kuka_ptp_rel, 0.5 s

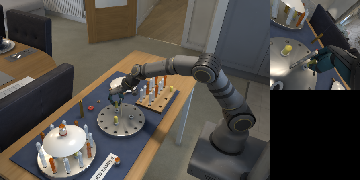R joints -26 34 -31 92 57 33 -60, 596 67 912, 0 0 -100, 93 37 0, 11, tips 13 28 104, 20 50 105, 5 52 105. Torso joints 509. Base. Camera 143 774 1607, 36 -72 -59, -88 -47 4

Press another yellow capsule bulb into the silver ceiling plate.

PTP_REL {A1 0.51, A2 0.26, A3 0.64, A4 0.39, A5 0.70, A6 -0.60, A7 -0.96}
GRIP(0.0)
